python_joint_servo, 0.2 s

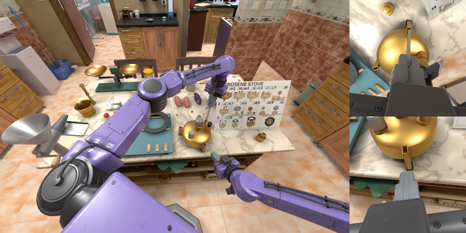R joints 91 39 54 125 -10 41 -99, 441 11 104, 53 63 -57, 77 -64 0, 0. L joints 97 10 80 40 -41 -113 55, 654 131 227, -5 1 -100, -19 -98 0, 5. Torso joints 769. Base. Head 31 49. Camera 117 40 702, 56 34 -75, 51 -86 0
right.servo_j([1.592, 0.679, 0.949, 2.186, -0.181, 0.720, -1.735])
right.gripper.move(0.000)
left.servo_j([1.689, 0.175, 1.396, 0.702, -0.720, -1.966, 0.968])
left.gripper.move(0.005)
torso.move(0.769)
base.move(0.000, 0.000, 0.000)
head.move(0.541, 0.855)

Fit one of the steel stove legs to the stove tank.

left.servo_j([1.680, 0.182, 1.390, 0.714, -0.731, -1.947, 0.961])
left.gripper.move(0.000)
head.move(0.539, 0.855)
